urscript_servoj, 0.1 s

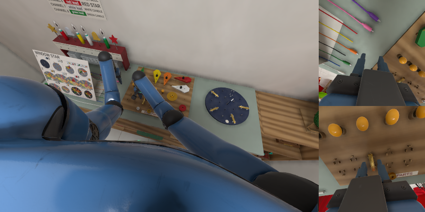R joints -49 46 47 0 -93 50, 474 244 51, 0 0 -100, 0 -100 0, 32. L joints 29 30 82 0 -112 -5, 533 472 82, -1 0 -100, 41 -91 -1, 38. Torso joints 655. Base. Camera 91 17 761, 44 12 -89, 27 -96 0
servoj([-0.8623, 0.8010, 0.8253, -0.0001, -1.6245, 0.8646]) # right
rq_move(168) # right
servoj([0.5120, 0.5198, 1.4274, -0.0062, -1.9504, -0.0918]) # left
rq_move(151) # left
set_torso([0.655])
set_base([0.000, 0.000, 0.0000])

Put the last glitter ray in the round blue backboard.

servoj([-0.8640, 0.7991, 0.8255, 0.0000, -1.6226, 0.8663]) # right
